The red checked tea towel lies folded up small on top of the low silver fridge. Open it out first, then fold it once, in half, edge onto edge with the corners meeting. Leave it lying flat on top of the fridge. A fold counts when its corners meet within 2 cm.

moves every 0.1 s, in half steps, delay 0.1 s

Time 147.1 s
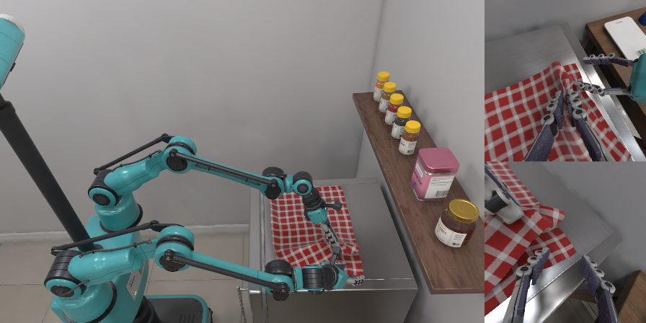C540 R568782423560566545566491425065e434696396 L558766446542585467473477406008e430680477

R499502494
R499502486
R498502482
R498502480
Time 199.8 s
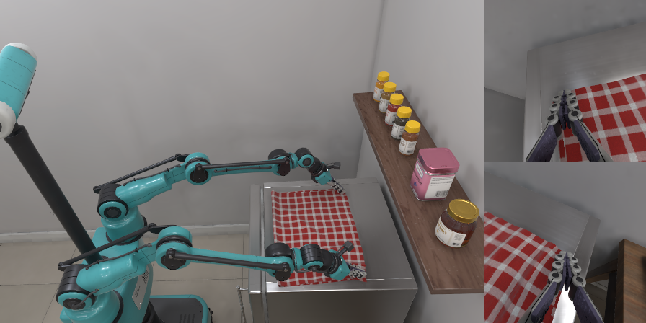C540 R577783423571568516523500403000e431706404 L581783523564576499497500400000e436720503

R500500498 L497502512
R498494498 L499502512
R496484498 L499502512
R494476497 L497502512
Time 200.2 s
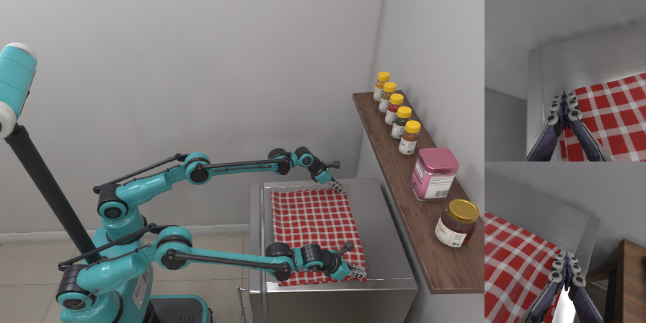C540 R577783422571569517523500403000e431706404 L581783525564576498497500400000e436720504

R492470495 L495502512
R488468495 L495502512
R488472495 L495502510
R490480495 L495502508
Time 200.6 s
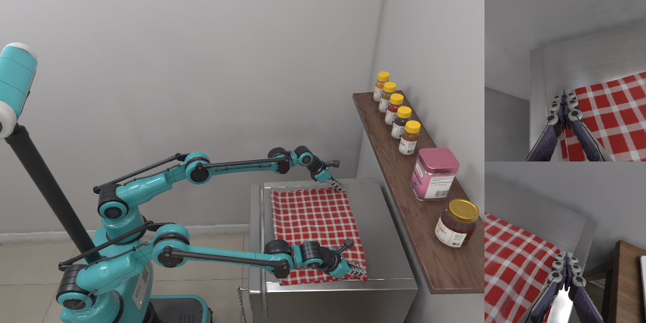C540 R575778422570569517523500403000e429703403 L581783526565576498497500400000e436720505

R494488495
L497502506
L498502504
hold
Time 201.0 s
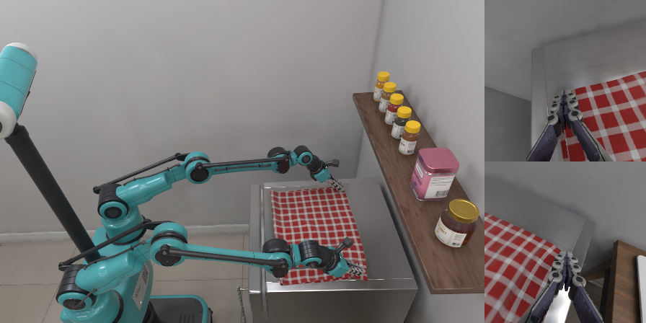C540 R575776421570569517523500403000e428701403 L581783527564576498497500400000e436720505

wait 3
R498496500
hold
hold
R498498498
hold
hold
R476486540500492502500
R456476580500484502500
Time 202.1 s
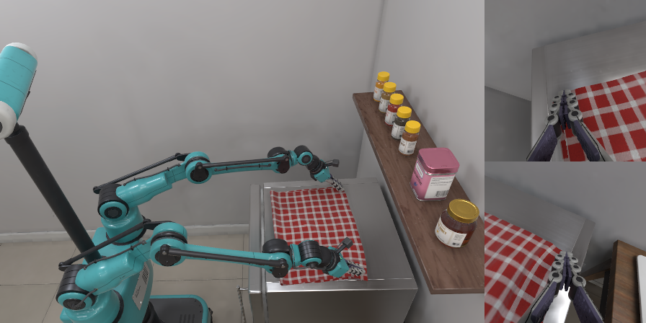C540 R575776421570569517523500403000e428700403 L581783527564576498497500400000e436720505

R439470613500478504500
R436472616500478504500
R438476617500478504500 L498502502
R438482617498476502500
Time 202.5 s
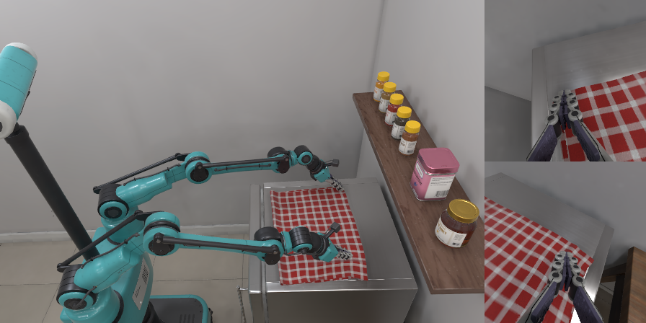C540 R565772438567571524534500406000e423693408 L581783527564576498497500400000e436720505

R438486619498474502500
R438492619500474504500
R438496619500472504500
R438498617500470504500
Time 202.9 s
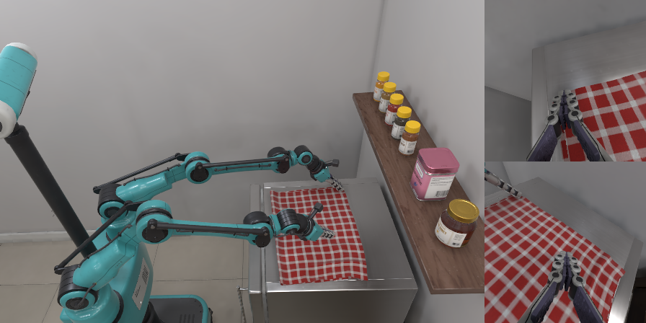C540 R554770459561572533547499412000e419688414 L581783527564576498497500400000e436720505

R438502619500466502500
R438504619500464502500 L498500502
R440506617500466502500 L498492502
R443508615500468502500 L495482506
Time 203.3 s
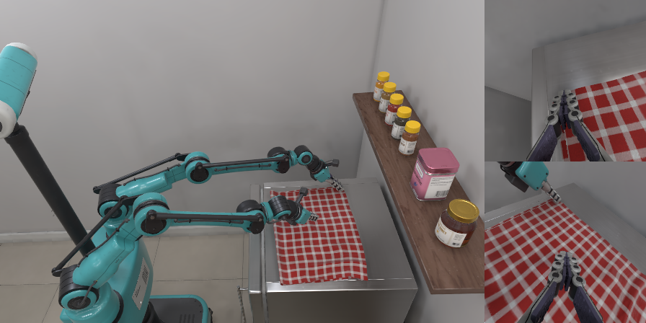C540 R543771481553573544564500423000e416687420 L581783527564576498497500400000e436720505

R443510615500472500500 L490476515
R443512615502476500500 L483474527
R447518611502484500500 L479486534
R454524606502490500500 L479500534
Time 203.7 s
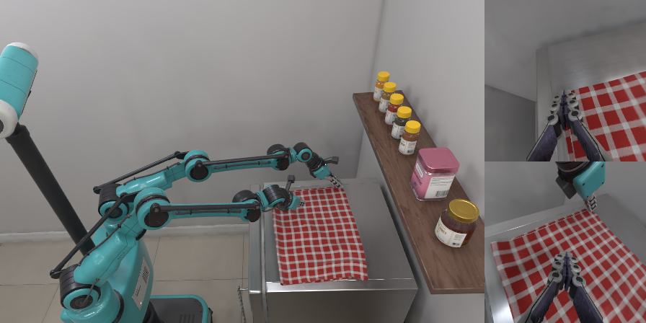C540 R533773502544573552577500436000e415689427 L580780530564577499497500400000e435718506

R463534591 L484512523
R473538570 L491514511
R484534541 L494512501
R490522517 L496510498
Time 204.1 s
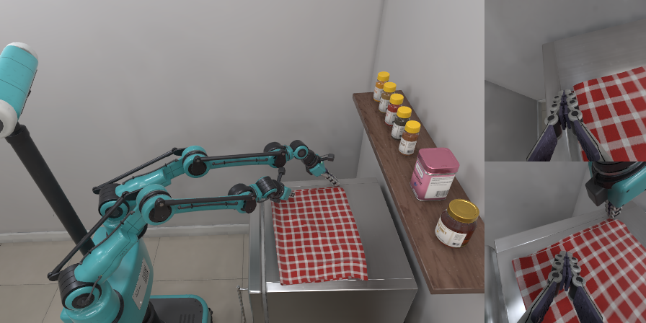C540 R526779519541573554579500439000e415694435 L577782535564577498497500400000e434715508

R494514503 L496506498
R496508500
R494504499
R488502499
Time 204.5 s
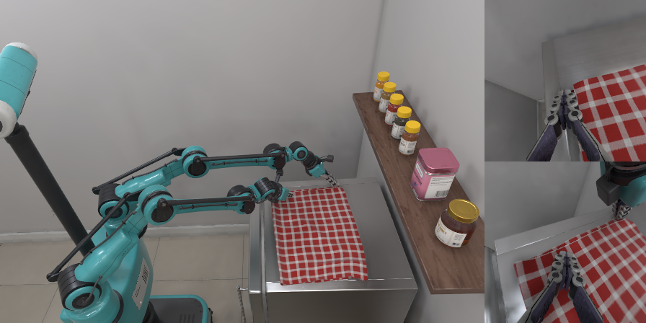C540 R525783522541573554579500439000e415696437 L577783535565576499497500400000e434715508

R484502500
R482502500
R482502500
R484502498
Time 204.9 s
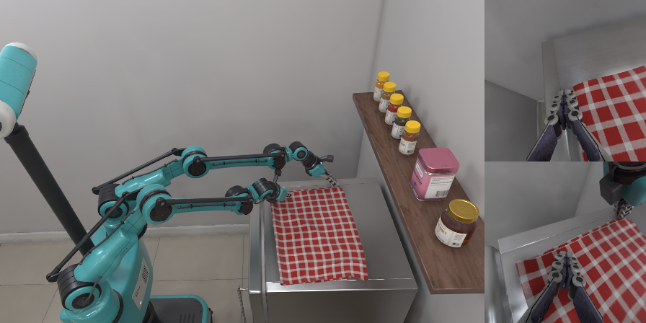C540 R523783522542573555579500439000e414695437 L577783535565576499497500400000e434716508

R488502499
hold
hold
hold
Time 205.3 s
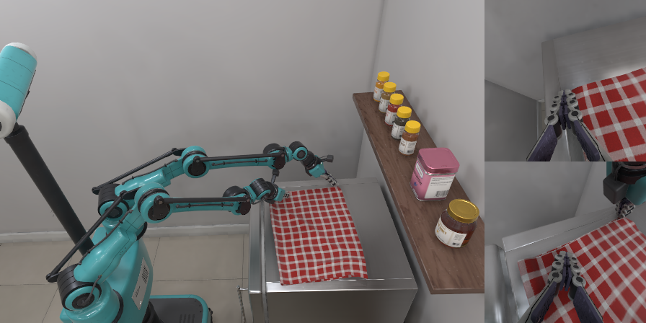C540 R521783522542573555579500439000e413693437 L577783535564576498497500400000e434716508

R498490498
R501478492
R515458469
R534446439
R548450414500502500500
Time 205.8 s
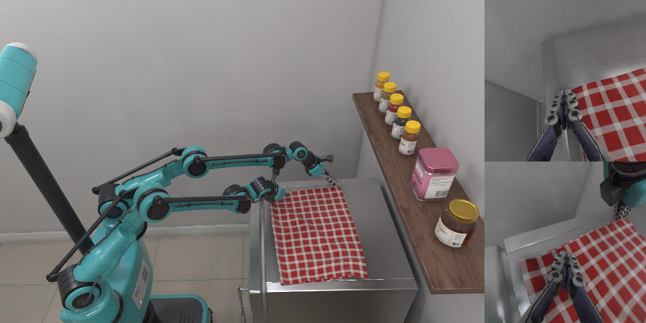C540 R522780520541573554579500439000e413692436 L577783535564576498497500400000e434716508

R553462405500504500500
R554474401500510500500
R554482399500514500500
R554486395500522500500
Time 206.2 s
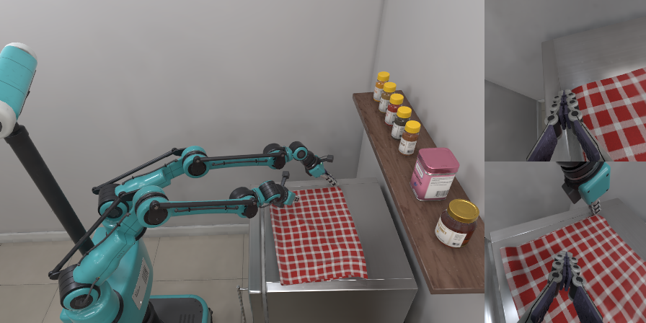C540 R531773504543573553578500437000e415689428 L577783535564576498497500400000e434716508

R555486393500528500500
R555488391500532498500
R555490391500534498500
R555494389500536498500
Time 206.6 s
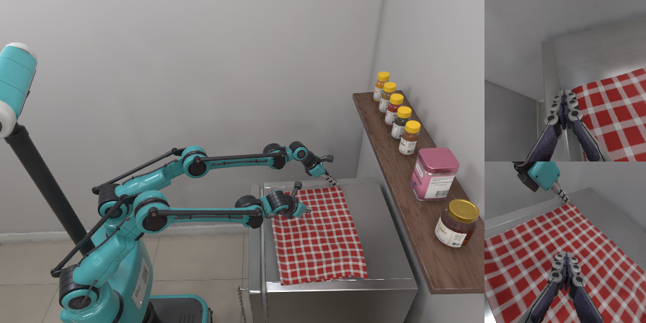C540 R541771485550573546567500426000e416687422 L577783535564576498497500400000e434716508

R557494389500534498500
R559496389500532496500
R559498389500530496500 L500500498
R559502391502530496500 L500492498
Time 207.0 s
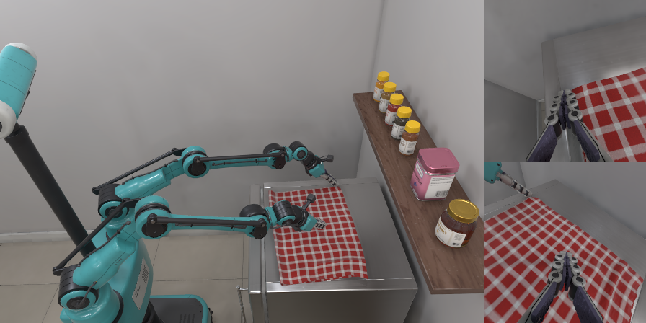C540 R552770466560572535550500414000e418688416 L577783535564576498497500400000e434716508

R559504391502530496500 L498482498
R559510391500530496500 L491470493
R557512393500526496500 L483462486
R558516397500522496500 L474468475
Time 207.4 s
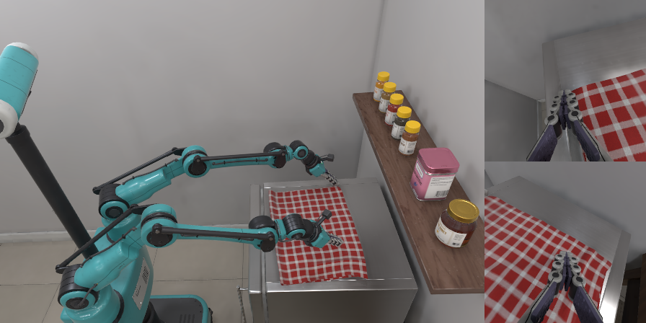C540 R563772446566571524534500406000e422692411 L577781535564577498497500400000e433714508

R558524403500514496500 L469482465
R552536423500508498500 L469500463
R540544442 L475514467
R523538468 L484520478
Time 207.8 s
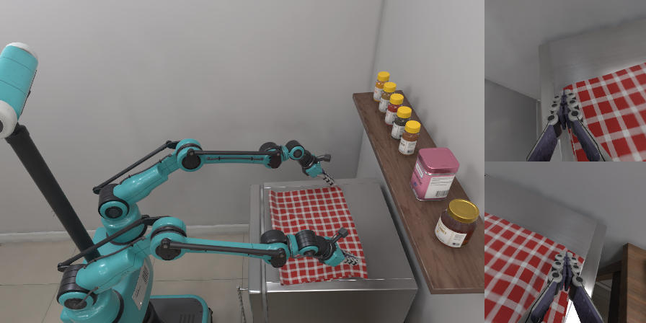C540 R574777429570570517524500403000e428701406 L572778530564576499497501400000e430704505

R510528483 L489520487
R503516494 L495514493
R498512498 L496510498
L498506504
